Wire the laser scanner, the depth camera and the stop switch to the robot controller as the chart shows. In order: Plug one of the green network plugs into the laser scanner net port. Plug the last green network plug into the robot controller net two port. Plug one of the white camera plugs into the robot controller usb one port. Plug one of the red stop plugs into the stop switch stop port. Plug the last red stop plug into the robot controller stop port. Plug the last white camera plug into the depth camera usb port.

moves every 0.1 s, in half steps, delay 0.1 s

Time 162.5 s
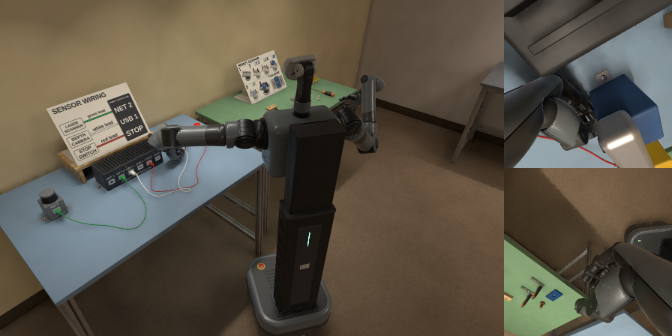C537 R629710692418527550516596476026t517525624i525568625m506568625r487541566e640720600 L401755644553520582508402519006t515466623i524445625m506443624r486457556e418673542

L490496511
L494496507
L499496503t510462480
L502498499
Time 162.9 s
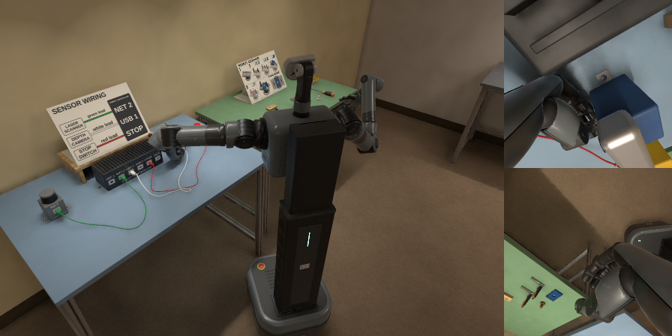C537 R629710692418527550517596476026t517525624i525568625m506568625r487541566e640720600 L401755644553520583508402519006t516466623i524444625m506443624r486457556e418673542

L504498498
L504498498500500500500
L502498499t507465482m500513493
Lt506471488i499518492m500509496
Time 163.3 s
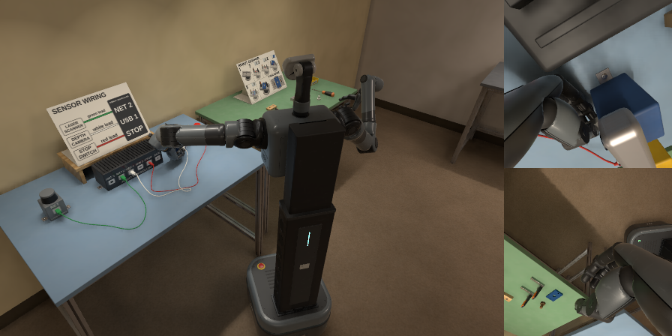C537 R629710692418527550517596476026t517525624i525568625m506568625r487541566e640720600 L401754644552520583508402519005t518466623i524444625m506444624r486457556e418672541

Lt505473488m500508496
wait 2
L500498500496500502500t503486495i499509496m500504498
L500498500495500504500t500501500i500501500m500501500
L500498500493500508500i500499500m500499500
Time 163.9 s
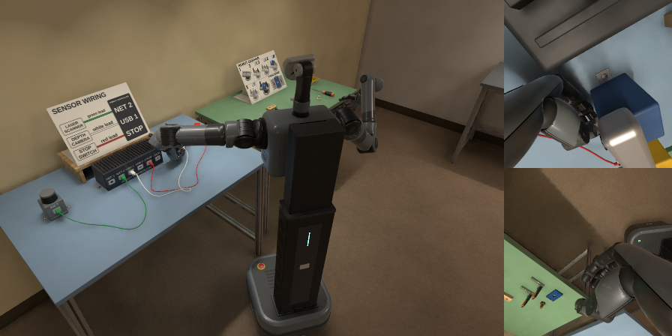C537 R629710692418527550517596476026t517525624i525568625m506568625r487541566e640720600 L401754644552521583508402520006t518466623i524444625m506443624r486457556e418671541

L500496500491500509500t500501500i500499500m500498500
L500496500491500509500t500501500i500498500m500498500
L499496498491500509500t500502500i500498500m500497500
L497494493489500509500t500507500i501491499m500493500r500501504
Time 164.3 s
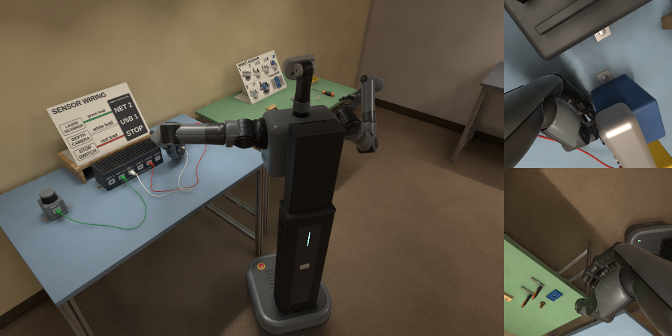C537 R629710692418527550517596476026t517525624i525568625m506568625r487541566e640720600 L401754644551529581514404525011t518469623i525441625m506441625r486457556e418669541

L496492486488500512500t500505500i501492499r500501505
L494488478491500509500t499502500i500495500r500501505
L490484469r500501505
L489484457r500501505
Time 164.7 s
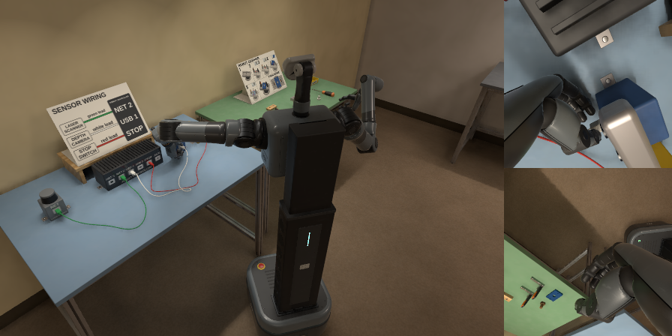C537 R629710692418527550517596476026t517525624i525568625m506568625r487541566e640720600 L400753641548539578521408533024t517474623i525433624m506434625r487458561e418665540

L495476452r500501504
L519448465504500498500
L544420486503500497500
L560410501503500497500
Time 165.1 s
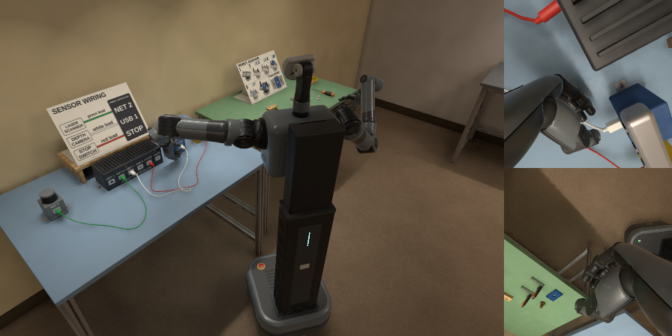C537 R628710692418527550517596476026t517525624i525568625m506568625r487541566e640720600 L400746632548538579520407532023t517473623i525433625m506434625r487460566e420656534

L569414512505502496500t500503500i500497500m500497500
L574422521506502493500t500508500i501492500m500491500
L578428530507502492500t500513500i501487500m500486500
L582438535507500492500t500516500i502484500m500483500
